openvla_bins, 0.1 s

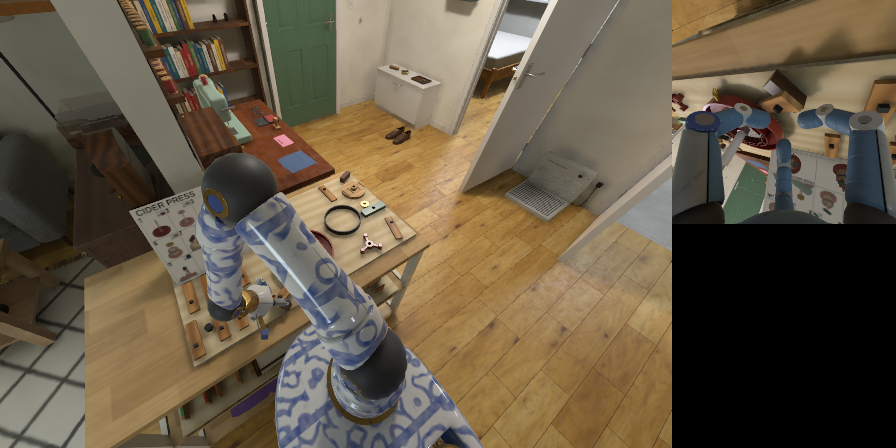R -201 239 793, 16 25 95, -98 -8 19, 33, tips 0 -25 133, 22 13 132, -21 12 132. Base. Camera 853, 0 -66 -75

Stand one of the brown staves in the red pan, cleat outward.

128 131 128 135 127 105 60 128 128 128 128 128 128 128 128 128 128 128 128
